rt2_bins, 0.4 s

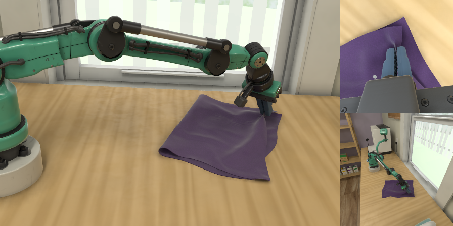R 543 -191 33, 53 6 -85, 14 -99 2, 2. Camera -195 -615 420, 63 63 -44, 72 -69 4

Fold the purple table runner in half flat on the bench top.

0 128 128 128 128 128 128 121
